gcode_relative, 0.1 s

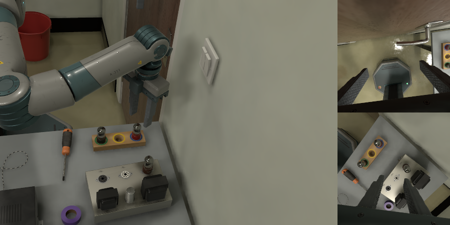R 443 -569 266, -1 1 -100, 53 -85 -1, 49. L 514 -95 383, 0 0 -100, 0 -100 0, 128. Camera 225 -1294 1063, 27 65 -71, 96 -25 14

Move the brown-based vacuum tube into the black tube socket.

T1 G91 G1 X8.1 Y-11.9 Z-21.4 A0.0 B0.1 C6.8 S49.4
